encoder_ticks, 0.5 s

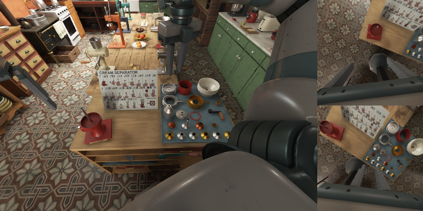R joints 126 61 -102 126 -64 96 -111, 438 -314 1319, 0 0 -100, -8 -100 0, 36. L joints 112 42 -87 118 -68 97 -102, 490 181 1316, 0 0 -100, 0 -100 0, 128. Torso joints 880. Base. Head -32 50. Camera 121 -41 1600, 54 -33 -77, -53 -85 0
3487,2747,888,3480,1317,3143,780,36,3317,2525,1055,3392,1278,3154,888,128,880,0,0,2048,1687,2622

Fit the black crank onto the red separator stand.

3402,2958,833,3546,1153,3136,718,36,3317,2525,1055,3391,1277,3154,888,128,880,0,0,2048,1688,2622
